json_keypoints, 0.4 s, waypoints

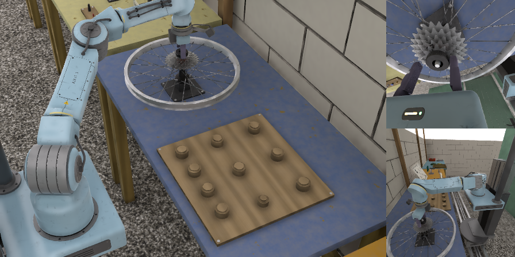R 594 404 966, 1 -1 -100, -25 -97 1, 60. Base. Camera -16 -909 1949, 33 66 -67, 89 -45 -1
{"arm": {"points": [592.9, 405.1, 1085.8, 604.1, 442.8, 965.6, 584.0, 365.5, 966.0]}, "base": [0.0, 0.0, 0.000]}

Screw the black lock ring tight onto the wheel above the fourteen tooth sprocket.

{"arm": {"points": [583.3, 397.4, 1130.9, 594.7, 435.0, 1010.7, 574.4, 357.7, 1011.1]}, "base": [0.0, 0.1, 0.000]}
